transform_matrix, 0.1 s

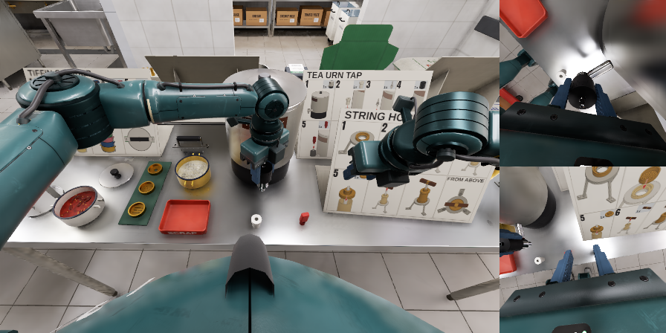R 393 -232 223, 41 0 -91, 0 -100 0, 38. L 456 -34 151, -1 0 -100, 69 -73 0, 41. Base. Head 0 48. Camera 108 0 564, 67 0 -74, 0 -100 0
right matrix: 0.912 -0.004 0.411 0.393 -0.005 -1.000 0.001 -0.232 0.411 -0.003 -0.912 0.223; gripper: 0.038
left matrix: 0.727 0.687 -0.006 0.456 0.687 -0.727 -0.001 -0.034 -0.005 -0.004 -1.000 0.151; gripper: 0.041
base: 0.000 0.000 0.000
head: 0.000 0.838

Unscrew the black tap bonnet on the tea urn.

right matrix: 0.912 -0.005 0.410 0.393 -0.005 -1.000 0.000 -0.232 0.410 -0.002 -0.912 0.222
left matrix: 0.554 0.833 -0.006 0.456 0.833 -0.554 -0.002 -0.034 -0.005 -0.004 -1.000 0.151; gripper: 0.033
head: 0.001 0.837
